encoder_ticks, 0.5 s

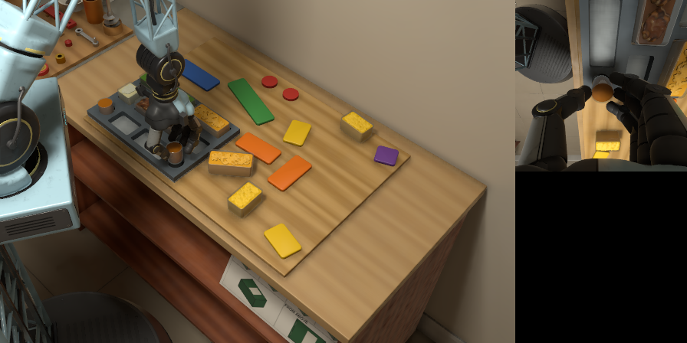R joints -35 41 0 138 11 -1 -7, 400 238 92, 2 1 -100, 86 51 2, 37, tips 0 -28 176, 30 22 177, 0 31 179, -30 22 177. Torso joints 642. Base. Camera 280 -861 1243, 20 63 -75, 96 -28 2
1652,2517,2050,3620,2177,2040,1968,37,0,-28,176,30,22,177,0,31,179,-30,22,177,642,0,0,2048

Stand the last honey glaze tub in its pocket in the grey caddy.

1662,2558,2058,3616,2174,1998,1967,22,0,-21,174,30,21,177,0,18,176,-30,21,177,642,0,0,2048
